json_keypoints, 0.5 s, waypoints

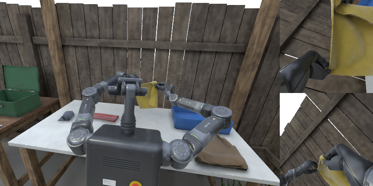R 659 -106 340, 39 92 3, 86 -38 35, 0, tips 16 48 123, 23 55 127, 3 48 124, -13 47 122, -27 49 109. L 801 87 295, 67 0 -74, -48 77 -43, 0, tips 17 -40 124, 24 -52 126, 2 -46 126, -13 -47 121, -28 -49 109. Base. Camera -367 -99 641, 93 11 -35, 13 -99 4
{"right": {"points": [611.7, -216.7, 336.5, 650.3, -102.7, 336.4, 667.5, -110.3, 343.4], "thumb": [16.1, 47.7, 123.3], "index": [23.3, 55.0, 127.0], "middle": [2.6, 47.9, 124.0], "ring": [-12.6, 46.8, 122.0], "little": [-27.3, 49.1, 109.3]}, "left": {"points": [720.9, 86.9, 384.1, 796.5, 94.3, 290.7, 806.1, 79.0, 299.3], "thumb": [17.2, -39.7, 124.2], "index": [23.9, -51.7, 126.1], "middle": [2.4, -46.2, 125.6], "ring": [-12.8, -47.2, 121.5], "little": [-27.9, -49.4, 109.3]}, "base": [0.0, 0.0, 0.000]}

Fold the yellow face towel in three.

{"right": {"points": [613.9, -221.3, 352.1, 656.7, -110.2, 333.6, 671.2, -115.5, 346.4], "thumb": [20.0, 79.6, 104.9], "index": [19.0, 29.8, 115.1], "middle": [4.5, 40.6, 120.0], "ring": [-12.6, 47.2, 122.0], "little": [-27.6, 49.3, 109.2]}, "left": {"points": [716.9, 89.6, 386.3, 792.2, 96.9, 292.6, 802.1, 81.9, 301.5], "thumb": [18.4, -68.0, 110.4], "index": [19.4, -33.4, 117.3], "middle": [4.6, -38.9, 121.3], "ring": [-12.7, -47.6, 121.4], "little": [-27.8, -49.4, 109.3]}, "base": [0.0, -0.1, 0.000]}
